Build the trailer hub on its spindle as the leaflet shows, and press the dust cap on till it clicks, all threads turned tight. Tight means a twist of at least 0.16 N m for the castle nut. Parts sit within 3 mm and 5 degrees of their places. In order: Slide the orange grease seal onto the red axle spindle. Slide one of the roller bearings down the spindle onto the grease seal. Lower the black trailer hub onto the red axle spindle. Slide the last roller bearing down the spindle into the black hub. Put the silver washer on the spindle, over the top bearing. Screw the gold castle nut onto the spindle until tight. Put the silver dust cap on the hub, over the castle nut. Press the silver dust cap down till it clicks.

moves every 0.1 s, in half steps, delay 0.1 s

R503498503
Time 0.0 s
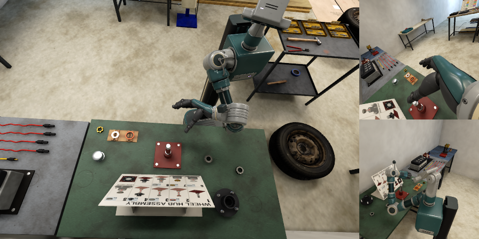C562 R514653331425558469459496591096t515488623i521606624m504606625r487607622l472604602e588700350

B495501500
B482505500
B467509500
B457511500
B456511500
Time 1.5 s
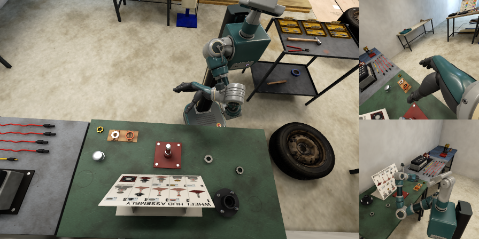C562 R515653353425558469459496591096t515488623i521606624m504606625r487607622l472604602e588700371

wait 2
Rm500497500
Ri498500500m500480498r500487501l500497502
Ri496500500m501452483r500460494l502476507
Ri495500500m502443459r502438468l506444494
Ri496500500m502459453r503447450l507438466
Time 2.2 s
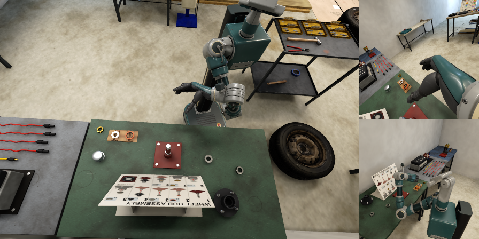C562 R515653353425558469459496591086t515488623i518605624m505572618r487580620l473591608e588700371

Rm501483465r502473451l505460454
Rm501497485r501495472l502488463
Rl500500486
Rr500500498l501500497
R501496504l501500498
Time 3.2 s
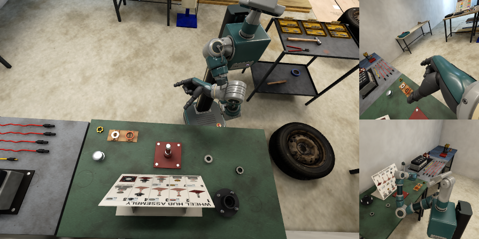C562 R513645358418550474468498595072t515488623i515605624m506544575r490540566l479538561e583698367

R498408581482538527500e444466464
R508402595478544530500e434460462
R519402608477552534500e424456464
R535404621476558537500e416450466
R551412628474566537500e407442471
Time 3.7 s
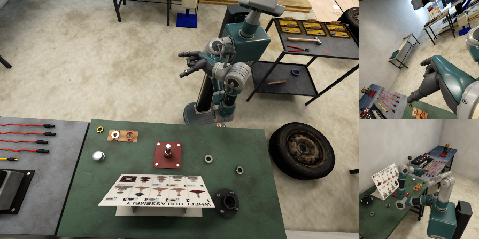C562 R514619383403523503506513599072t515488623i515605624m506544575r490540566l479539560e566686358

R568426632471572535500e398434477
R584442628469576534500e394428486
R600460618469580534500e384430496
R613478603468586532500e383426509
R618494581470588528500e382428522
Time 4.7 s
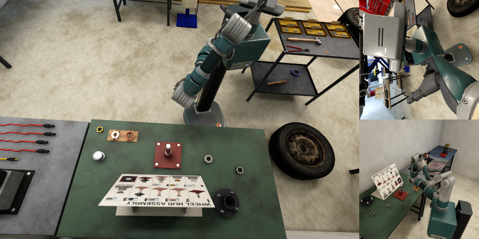C562 R568607427489517598572570496072t515488623i515605624m506544575r490540566l479539560e510650367

R554522440475580508500e411470574
R535520430478576503500e423480576
R518514428480570501500e428488579
R504510429482564500500e439492574
R493504434484556500500e448498568
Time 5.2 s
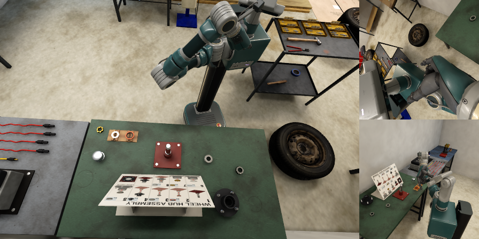C562 R580614408550537578545566440072t515488623i515605624m506544575r490540566l479539560e491644385

R486502442485548499500e456504560
R482502451487542499500e467506551
R483500463489532498500e472506546
R486500475493524497500
R490500486496514499500
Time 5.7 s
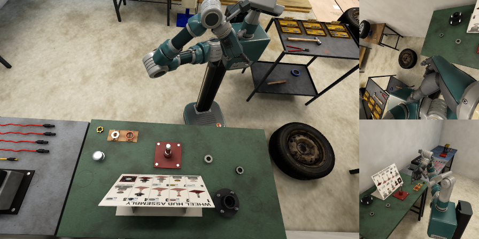C562 R577615393575544549519557420072t515488623i515605624m506544575r490540566l479539560e484644397

R497500495498506500500
R502498500
hold
hold
hold
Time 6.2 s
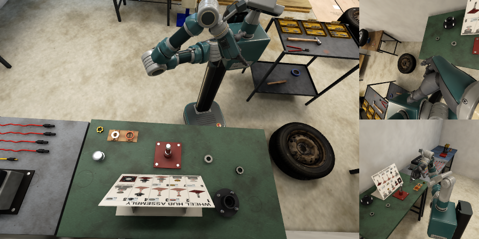C562 R576615391578544545515557419072t515488623i515605624m506544575r490540566l479539560e483644398

hold
hold
R506498507
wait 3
R500500502
R501500494500504500500
R499502478502512500500
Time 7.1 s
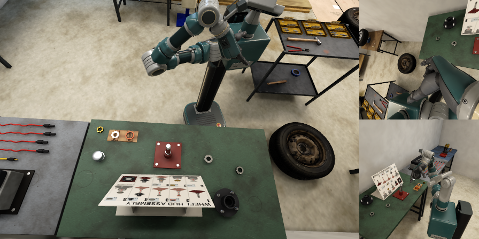C562 R576614391578544545515557419072t515488623i515605624m506544575r490540566l479539560e483644398

R493506454504520499500
R484510430503530497500e487512524
R472516406505540497500e485512530
R457526385508548498500e484512535
R440540368509556502500e484514535
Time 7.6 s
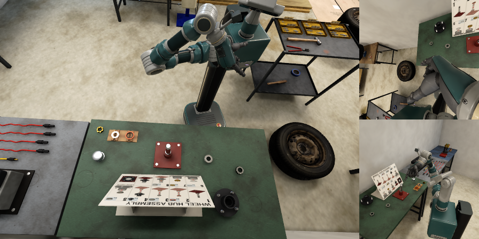C562 R571617372588541526495560420072t515488623i515605624m506544575r490540566l479539560e481647402

R416554360507566504500e482520537
R390570357508572508500e483522541
R363588362509576512500e482520545
R337602376508578519500
R314616400510578524500
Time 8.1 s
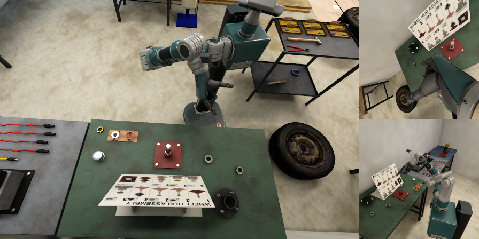C562 R543636332584547474447563443072t515488623i515605624m506544574r490540566l479539560e477651412

R298624428511578528500e484516553
R289626459512576532500
R290622488511570537500
R296616517512562540500
R308604541514556542500
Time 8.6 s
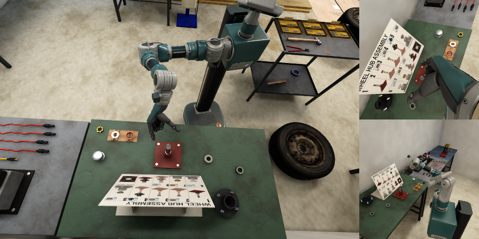C562 R487670317538569438411546497072t515488623i515605624m506544575r490540566l479539560e474653426

R326590557515548540500
R349576566515540538500
R374560569513534536500
R400546563511526530500
R426534552510518524500
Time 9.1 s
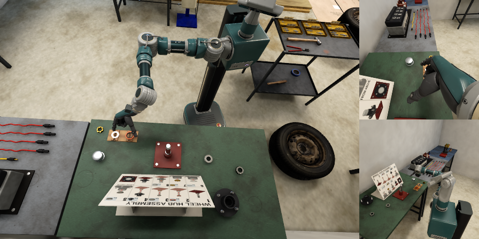C562 R444692332489581443407512535072t515488623i515605624m506544574r490540566l479539560e473649436

R449522539508512517500e496532509
R474510522504508509500
R492504508
R499502504
R502498501
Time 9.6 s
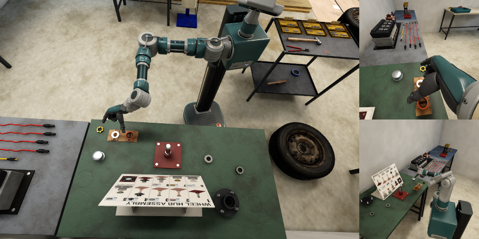C562 R433696339476582448410501543072t515488623i515605624m506544574r490540566l479539560e473653438

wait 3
R502496500
R502494500
hold
hold
R510508508t500501500i500495501
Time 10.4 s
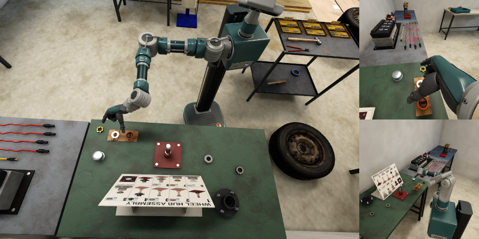C562 R433696339476582448410501543072t515488623i515605624m506544574r490540566l479539560e473653437

R520520516t500506502i500488502
R533532525500500502500t500511501i500485501
R543542533t500515501i500493500
R550556538t500511500i500495500
R550564540t500504500i500494500m500500499r500501499l500500499
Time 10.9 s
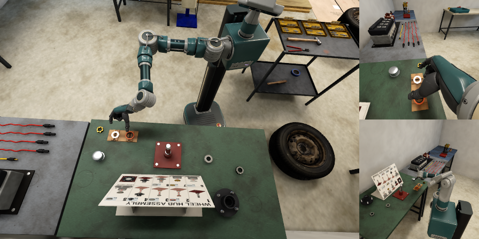C562 R441704344475582448410500543052t515501625i516591625m506544574r490540566l479539560e473652442

R543564533t500515500i500480500m500500497r500500498l500500498
R532558523t500501500i499500500m499500500r500501500l500499500e500506498
R520548514m500500501r500500501l500500501
R510534506i500511500r500500501
R503518503
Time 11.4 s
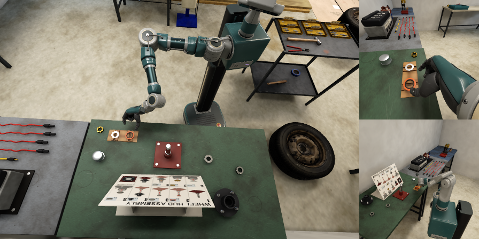C562 R449719351475582448410500543044t515506625i515587626m506544574r490540566l478539560e473652442

hold
hold
hold
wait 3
R502502500
hold
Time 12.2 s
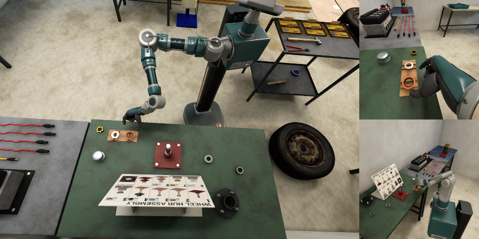C562 R449721351476582448410500543047t515504625i515589626m506544574r490540566l478539560e473652442

hold
hold
R499508494t500502500i500498500
R496520484t500505500i500496500
R492530475
R490536474500500502500i500496500
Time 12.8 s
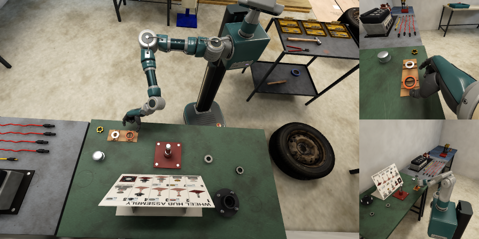C562 R448724349476582448410500543043t515507625i515587626m506544574r490540566l478539560e473652437

R491534478t500504500i500496500l501500499
R494530485t500516499i501484499m500500497r500500498l501500497
R498526490t500502500i500497500m499500500r500500499l501500500
R499522496t500497500i500503500m500500501r500500501
R500512500t499491500i499509500m500500502r500500501l500500501
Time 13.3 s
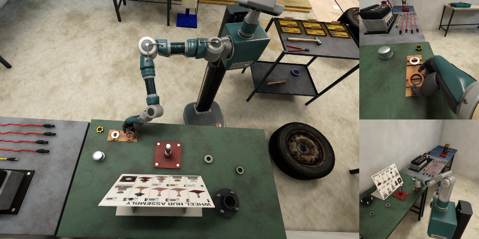C562 R446733344475582448410499543030t516516624i516578626m506544573r490540565l479539559e473654430

R500504500
Rt500499500i500501500
hold
Rt500504500i500497500
R502498501t500505500i500495500
hold
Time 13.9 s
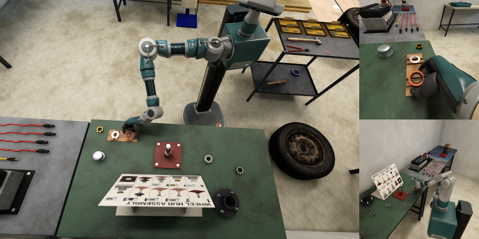C562 R446734344475582448410499543036t515512624i515582625m506544575r490540566l479539559e473654429

Rt500504500i500495500
Rt500503500i500495500
Rt500503500i500495500
Rt500499500i500499500
Rt500506499i501495499m500500499r500500499
Rt500511498i501489498m500500497r500500497l500500497
Rt500515498i501486498l501500497
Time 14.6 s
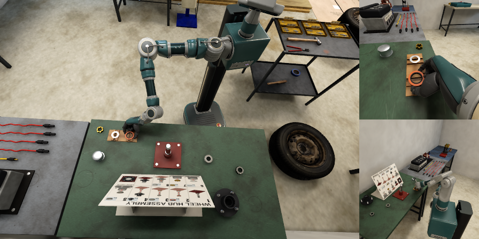C562 R446734344475582448410499543030t515515624i515576625m506544574r490540566l479539559e473654429

Rt501514498m500500497r500500497
Rt501515498i501485498m500500497r500500497l501501498
Rm500500497l501500498
Ri502485497m500500497r500500497l500500498
Rm500500497r500500497l500500498
R502496501
